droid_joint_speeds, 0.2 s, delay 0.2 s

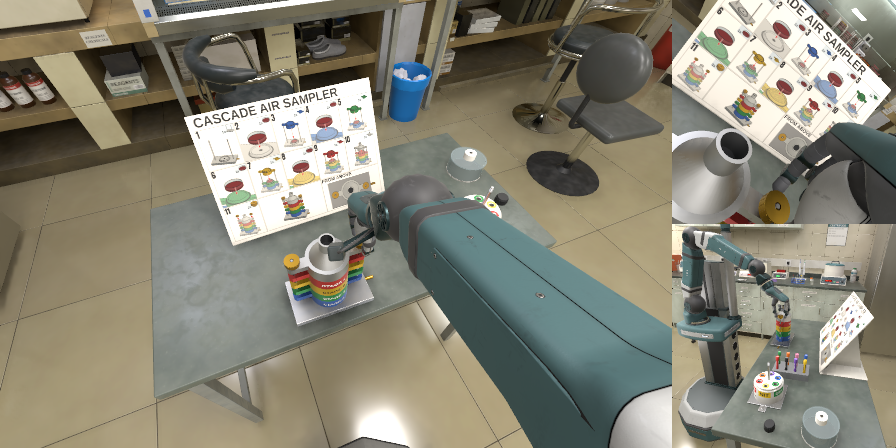R joints -82 6 108 28 0, 116 525 972, 0 0 -100, 13 99 0, 17, tips 11 25 125, 19 69 125, 7 44 70. Torso joints 477. Base. Head 70 52. Camera -34 244 1422, 21 58 -79, 94 -34 0

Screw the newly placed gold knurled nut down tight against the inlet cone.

[0.00, 0.00, 0.00, 0.00, 0.00, 1.00, 0.041, 0.044, -0.009, -0.036, -0.041, -0.014, 0.000, 0.000, 0.000, 0.000, 0.000, 0.000, 0.00, 0.00, 0.00]
